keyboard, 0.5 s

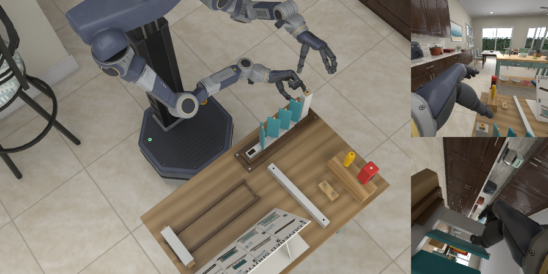R 235 1626 909, 58 26 -77, 80 -3 60, 29, tips 15 16 124, 15 77 125, 6 43 74, -10 41 66, -22 39 60. L 270 1416 886, 3 63 -78, -83 44 33, 96, tips 15 12 123, 21 -106 124, 4 -106 125, -13 -107 122, -28 -104 102. Base. Camera 1779, -7 91 41, 100 8 0

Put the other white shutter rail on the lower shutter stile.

R> a70 r44 s15 i8 e13 l11
